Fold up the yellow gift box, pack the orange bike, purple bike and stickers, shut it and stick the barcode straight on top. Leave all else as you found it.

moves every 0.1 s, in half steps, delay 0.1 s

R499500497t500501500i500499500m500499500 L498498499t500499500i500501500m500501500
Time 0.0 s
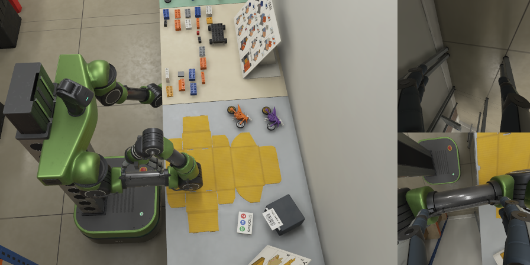C561 R439850407500600500600500502126t500425646i512574647m488574647e483876410 L498995630533588535406533504126t500575645i512426647m488426647e433935552

R492478497499500516500t500502501i500498501m500498501 L484512486498500499500t500497501i500502501m500502501
R484446499499500542500t500508503i500494502m500494502 L459532465493502496500t500491503i500507502m500507502
R479414499497500566500t500502501i500499501m500499501 L436552445489502494500t500497501i500501501m500501501
R482392498497500579500t500511503i500492502m500492502 L422560432487502494500t500490503i500508502m500508502
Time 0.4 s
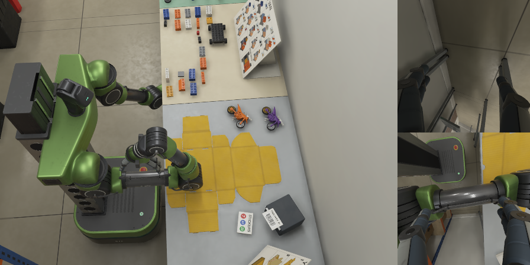C561 R437846407488599499599512502123t500430647i512570648m488570648e484875410 L495998627534588533406534504123t500570647i512430648m488430648e431937550

R482378498495500585500t500499498i500499499m500499499 L418558424487504494500t500501498i500501499m500501499
R473370497497500585500t500499497i500499498m500499498 L415554419487504494500t500500498i500502499m500502499
R469366498497498585500t500498497i500501498m500501498 L414548416485504493500t500502497i500500498m500500498
R467360497497498583500t500502499i500498499m500498499 L413542412485504493500t500498499i500502499m500502499
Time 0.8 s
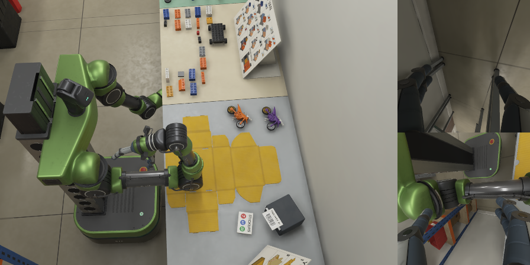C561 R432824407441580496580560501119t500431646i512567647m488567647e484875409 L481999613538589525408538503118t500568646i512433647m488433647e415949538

R473356497496498581500t500505500i500496500m500496500 L415534408486504491500t500496499i500503499m500503499
R484354497497500579500t500505500i500496500m500496500 L413528406488504492500t500495500i500504500m500504500
R499354497497500579500t500505500i500496500m500496500 L414522404488504492500t500495500i500504500m500504500
R513354498497500577500t500504500i500496500m500496500 L415514402488504492500t500495500i500505500m500505500
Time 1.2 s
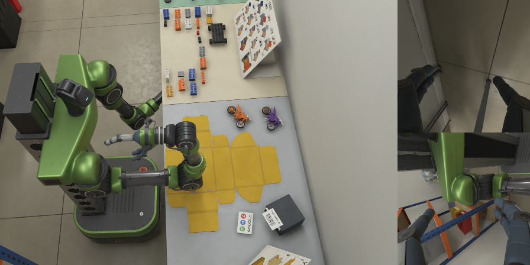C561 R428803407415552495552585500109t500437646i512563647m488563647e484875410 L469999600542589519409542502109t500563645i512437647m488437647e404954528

R530356499497500577500t500505500i500496500m500496500 L417508401488504492500t500495500
R542360501498500575500t500505500i500496500m500496500 L420502399488504492500t500496500i500504500m500504500
R540388501497500560500i500496500m500496500 L435498417490504492500t500497500i500502500m500502500
R527430501497500539500i500499500m500499500 L461496447t500490501i500507501m500507501
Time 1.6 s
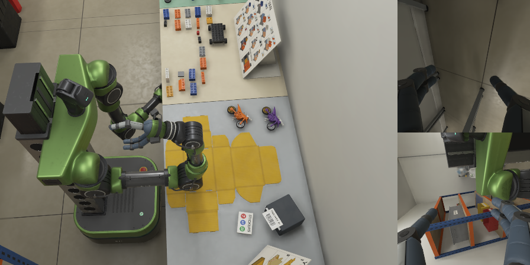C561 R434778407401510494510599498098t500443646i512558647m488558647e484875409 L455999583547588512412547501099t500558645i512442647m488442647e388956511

Rt500508501i500495501m500495501 Lt500499500i500503500m500503500
Rt500501500i500498500m500498500 Lt500495500i500504500m500504500
Rt500505500i500496500m500496500 Lt500504499i500499499m500499499
Rt500496499i500500499m500500499 Lt500503500
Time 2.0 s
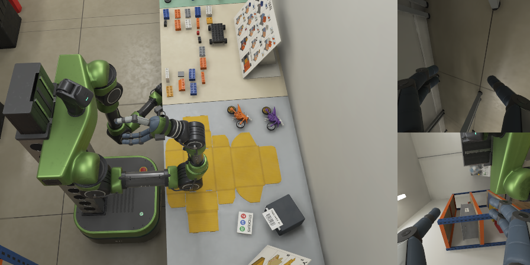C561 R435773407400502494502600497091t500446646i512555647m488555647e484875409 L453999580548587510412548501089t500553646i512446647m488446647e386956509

L498498499
Li500499500m500499500
Ri500501500m500501500
R495500496 L498498499
hold
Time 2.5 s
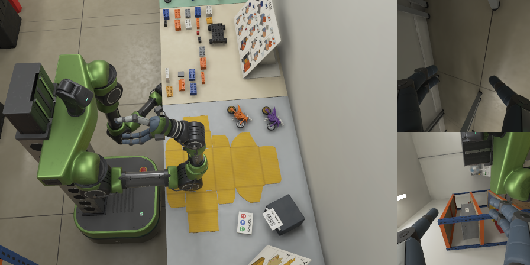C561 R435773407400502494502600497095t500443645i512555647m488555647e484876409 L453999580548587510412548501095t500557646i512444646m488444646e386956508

R494498498 L498498499
R496498499
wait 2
B499500500
B490499502
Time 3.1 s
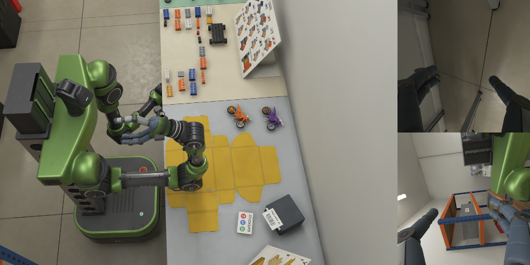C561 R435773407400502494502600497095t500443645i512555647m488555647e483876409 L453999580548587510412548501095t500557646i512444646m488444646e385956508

B475498505
B460497508
B450496510
B446495511
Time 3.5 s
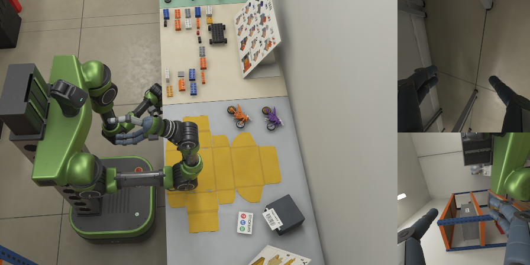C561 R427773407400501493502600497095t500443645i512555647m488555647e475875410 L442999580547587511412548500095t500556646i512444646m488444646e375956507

B448495511
B456496510
B468497507
B483499504
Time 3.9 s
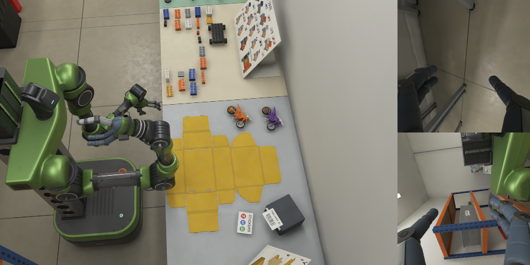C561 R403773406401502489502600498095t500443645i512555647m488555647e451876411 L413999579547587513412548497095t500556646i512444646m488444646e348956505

hold
hold
hold
hold
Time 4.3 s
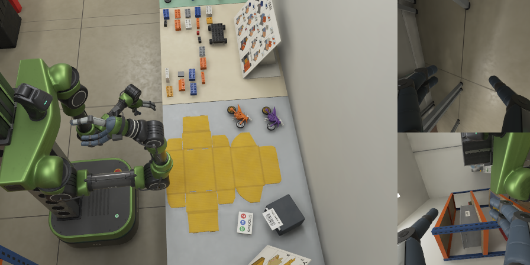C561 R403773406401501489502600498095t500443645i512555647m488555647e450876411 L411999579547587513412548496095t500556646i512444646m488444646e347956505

hold
hold
hold
hold
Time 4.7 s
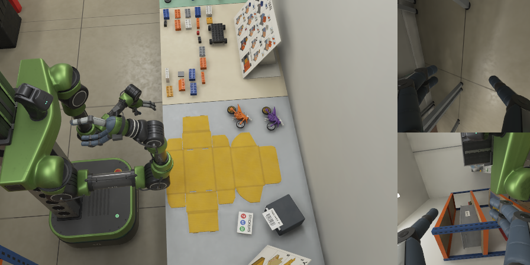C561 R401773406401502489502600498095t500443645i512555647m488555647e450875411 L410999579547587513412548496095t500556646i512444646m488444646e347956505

hold
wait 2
R496496499 L500494500
R498488499e500490500 L500488500e500490500
R498480499e500480500 L500478500e500480500
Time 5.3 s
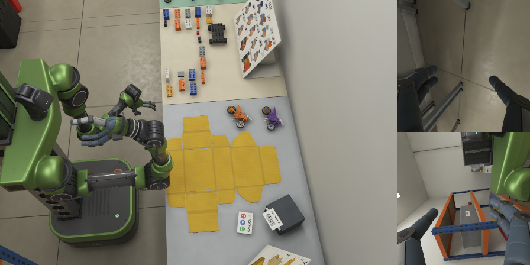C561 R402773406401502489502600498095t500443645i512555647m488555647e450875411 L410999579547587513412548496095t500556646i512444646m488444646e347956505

R496470499e500472500 L498470499e500468500
R496462499e500464500 L498462499e500460500
R497454497e500454500 L498452499e500452500
R499444497e500446500 L498444499e500446500
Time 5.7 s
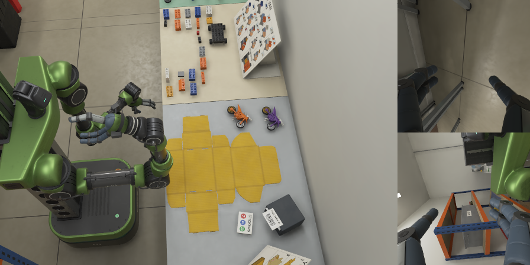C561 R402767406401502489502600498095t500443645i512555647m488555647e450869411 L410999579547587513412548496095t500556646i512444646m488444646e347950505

R499436497e500438500 L500436500e500444500
R496430499e502432501 L500430500e502444501
R496436499e500438500 L500434500e502444501
R496438499e500440500 L500436500e500444500
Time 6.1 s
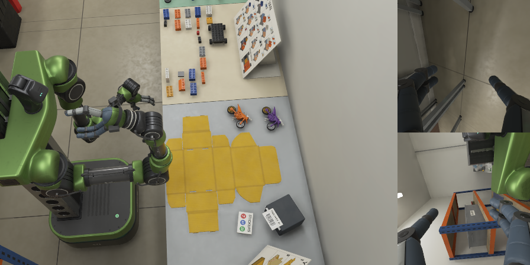C561 R402757406401502489502600498095t500443645i512555647m488555647e450859411 L410997579547587513412548496095t500556646i512444646m488444646e347942505

R498442499e500444500 L498442499e500444500
R498442499e500444500 L498442499e500444500
R498446499e500448500 L498446499e500444500
R496444499e500446500 L500444500e500444500
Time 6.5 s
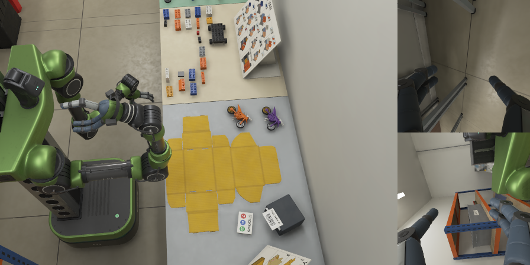C561 R402748406401502489502600498095t500443645i512555647m488555647e450850411 L410988579547587513412548496095t500556646i512444646m488444646e347933505

R496446499e500448500 L500446500e502444501
R496444499e500444500 L500442500e502444501
R497444497e500446500 L498442499e500444500
R497444497e500446500 L498444499e500444500
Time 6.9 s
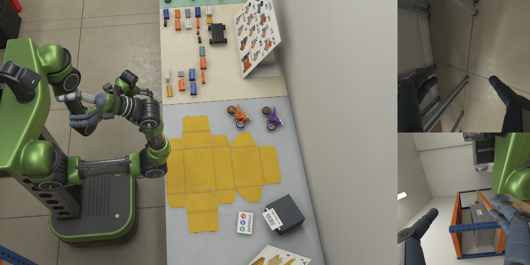C561 R402740406401502489502600498095t500443645i512555647m488555647e450843411 L410981579547587513412548496095t500556646i512444646m488444646e347926505

R497442497e500444500 L498442499e500444500
R498444499e500444500 L498442499e500444500
R498444499e500446500 L500442500e500444500
R498446499e500446500 L500444500e500444500
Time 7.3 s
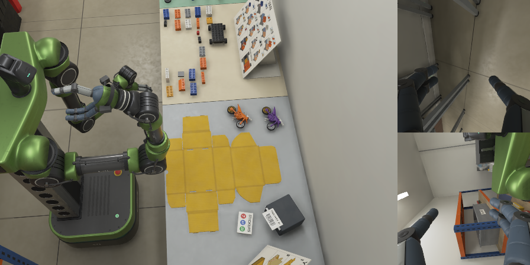C561 R402730406401502489502600498095t500443645i512555647m488555647e450832411 L410970579547587513412548496095t500556646i512444646m488444646e347915505

R496446499e500448500 L500446500e502444501
R496442499e500444500 L498442499e500444500
R496442499e500444500 L499442497e500444500
R496444499e500444500 L498442499e500444500
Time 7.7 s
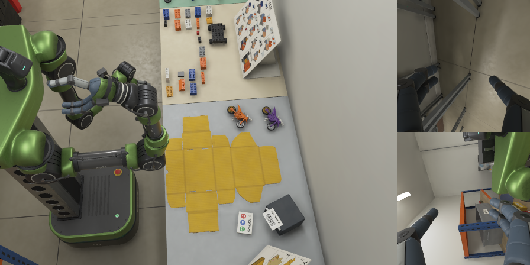C561 R402722406401502489502600498095t500443645i512555647m488555647e450826411 L410963579547587513412548496095t500556646i512444646m488444646e347908505

R496442499e500444500 L498442499e500444500
R497444497e500446500 L498444499e502444501
R499442497e500444500 L500442500e502444501
R499446497e500448500 L500444500e502444501
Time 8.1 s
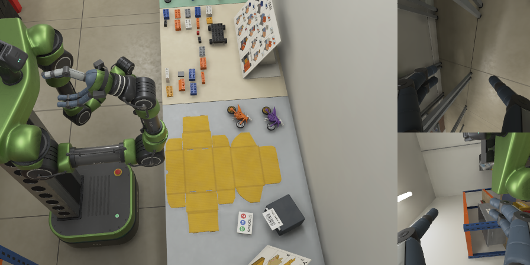C561 R402712406401502489502600498095t500443645i512555647m488555647e450814411 L410953579547587513412548496095t500556646i512444646m488444646e347897505

R496444499e500446500 L500444500e502444501
R496444499e500446500 L498444499e500444500
R496444499e500446500 L498444499e500444500
R496444499e500444500 L498442499e500444500
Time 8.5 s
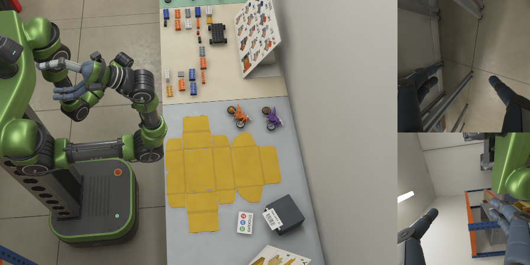C561 R402704406401502489502600498095t500443645i512555647m488555647e450808411 L410945579547587513412548496095t500556646i512444646m488444646e347890505

R496444499e500444500 L498442499e500444500
R496444499e500446500 L499442497e500444500
R496444499e500446500 L499442497e500444500
R496442499e500444500 L498442499e502444501
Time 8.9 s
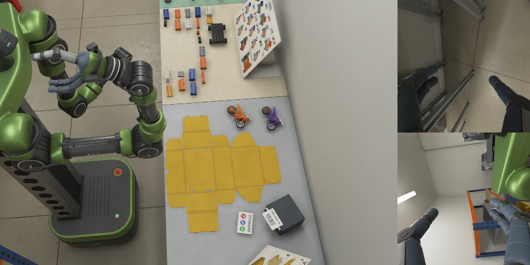C561 R402696406401502489502600498095t500443645i512555647m488555647e450799411 L410936579547587513412548496095t500556646i512444646m488444646e347881505

R497444497e500446500 L498444499e501444503
R497446497e500448500 L498446499e501444503
R499452497e498454499 L500452500e501444503
R498460499e498460499 L500458500e501448503
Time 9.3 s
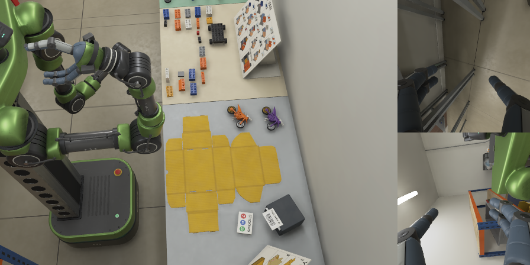C561 R402686406401502489502600498095t500443645i512555647m488555647e450788411 L410927579547587513412548496095t500556646i512444646m488444646e347870505

R496468499e498470499 L500468500e501458503
R496478499 L498476499e500472500
hold
hold
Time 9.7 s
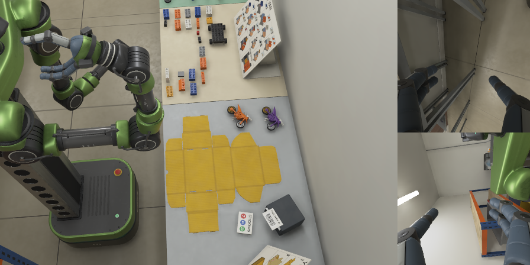C561 R402682406401502489502600498095t500443645i512555647m488555647e450784411 L410923579547587513412548496095t500556646i512444646m488444646e347865505

hold
hold
hold
R538498506497498528500t500501500 L504468480504510493500t500498500i500502500m500502500
R581502516494496557500t500502500 L511438461506520487500t500494501i500506501m500506501
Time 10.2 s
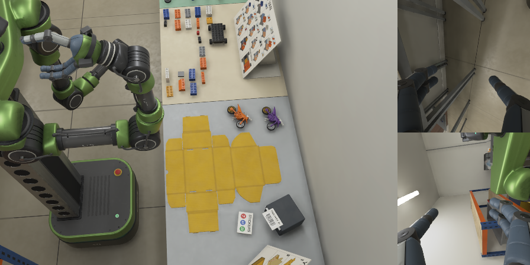C561 R403682406401499489499600497095t500443645i512555647m488555647e450785411 L410921579548587513413548497095t500556646i512444646m488444646e346865504

R622514526492494582500t500501500i500499500m500499500 L514416446508528482500t500498500i500503500m500503500
R639524532489494591500t500501500i500499500m500499500 L518406441511532480500t500493500i500506500m500506500
R650542537488494593500i500498500m500498500 L516404438511534480500t500499500i500501500m500501500
R653556541487494595500t500501500i500499500m500499500 L516402438511534480500t500494500i500505500m500505500
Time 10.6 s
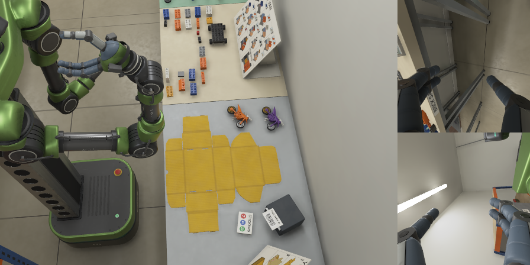C561 R424683411412454487455589491093t500444645i512555647m488555647e443808413 L414908570558581509419556514083t500550646i512450647m488450647e340864498

R650572542486494592500i500499500m500499500 L516404438510534478500t500501500i500499500m500499500
R645586544485494590500t500502500 L518404439510534478500i500501500m500501500
R639602544484494585500i500498500m500498500 L521406437510534478500i500499500m500499500
R633614544485494582500i500499500m500499500 L524408434507534479500
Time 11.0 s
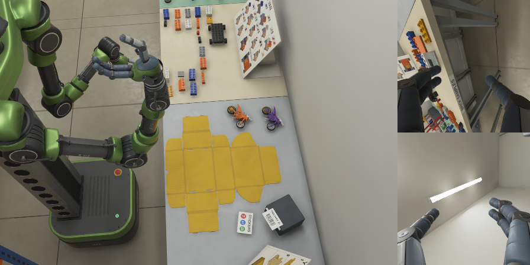C561 R449695419446416490418555482090t500446645i512554647m488554647e429830414 L417892560567574502430564532083t500551646i512451647m488451647e335862493

R623626543486496580500i500498500m500498500 L529414432504534480500t500496500i500503500m500503500
R610634543485496577500t500502500i500499500m500499500 L534420429504534480500t500498500i500501500m500501500
R597642543484496575500t500501500i500499500m500499500 L542428425502534482500t500496500i500504500m500504500
R587650542484496573500t500502500 L547434421500536481500t500501500i500500499m500500499
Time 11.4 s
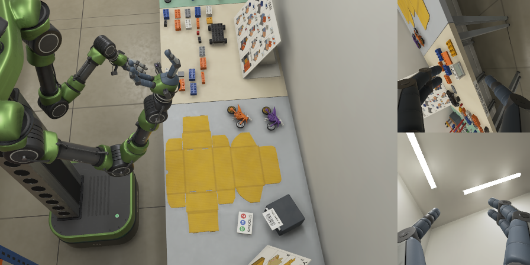C561 R467713425481402496404519478088t500447645i512553647m488553647e417842413 L422881551573568492442568544080t500549646i512452647m488452647e333862492

R575656540483496570500t500500501i500499500m500499500 L553442418495536484500t500500499i500500499m500500499
R567662539482498568500 L558450416492536485500i500499500m500499500
R568660544473508563500i500499500m500499500 L562460415492534487500
R570654549462520557500 L566466415489534488500
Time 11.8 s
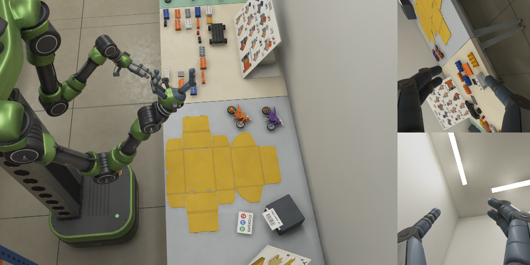C561 R482741433524403508406475477087t500447646i512552647m488552647e397855409 L432871536576560474459574553079t500548645i512452646m488452646e333863497

R572652549451528553500t500504500i500497500m500497500 L568474415489532490500
R572654549444532549500t500501499i500499500m500499500 L571478414487532489500
R566658541440532547500t500503500i500496500m500496500 L571482414486532491500
R560662535438532547500t500499500i500499500m500499500 L573484415486532491500
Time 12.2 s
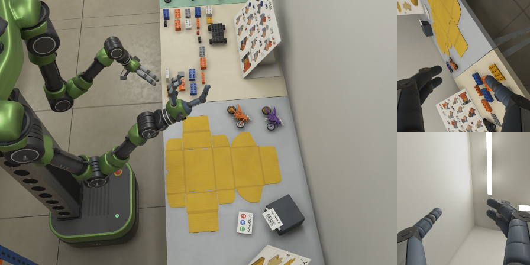C561 R494766442552419528415447504083t500449646i512550646m488550646e389859408 L444867522573554458473580554079t500548645i512452646m488452646e339864503

R551666525438530547500 L575486415487534494500
R543670516436528546500t500499500 L577490416489534496500
R534674507436526546500 L580496419488534498500
R523674499438526547500 L582502420489534503500
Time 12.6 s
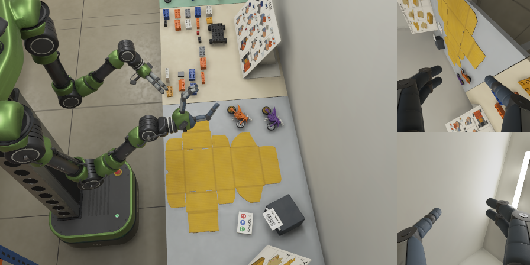C561 R503794446574447541434435537083t500449646i512549646m488549646e382861407 L456866508565549441485584553079t500548645i512452646m488452646e350865509

R512676489438524547500t500501500 L585506423490536505500
R504674482438522547500t500499500 L586510425491536508500
R492674472438520547500t500501500 L587518428491536508500
R482670465440520547500t500499500i500499500m500499500 L589522430492536510500
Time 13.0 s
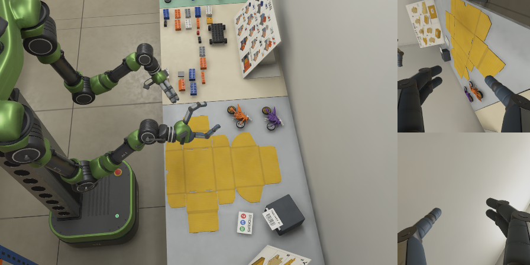C561 R505823444589483543456440567083t500449646i512549646m488549646e376863405 L470868496550547427492586550079t500548645i512452646m488452646e367863512

R471670454440520547500t500503500i500497500m500497500 L590528433494538513500
R461664447439520549500t500502500i500499500m500499500 L590532437495538515500
R449658439439518549500t500503500i500497500m500497500 L590534437494536517500
R440652434441518550500t500500499i500500501m500500501 L592536438496536518500
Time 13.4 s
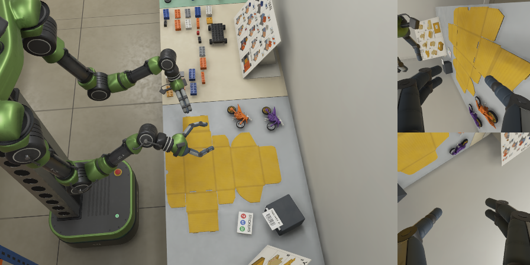C561 R500851436592520532479457588079t500451646i512547646m488547646e370864403 L484873486530547417495588548079t500548645i512452646m488452646e387857513

R429644428441518550500i500501500m500501500 L592536438496536518500
R420638423441518552500t500500499i500501500m500501500 L585534440497536516500
R412626418442518552500t500500501 L559524456498526512500
R411612420447518550500t500500501
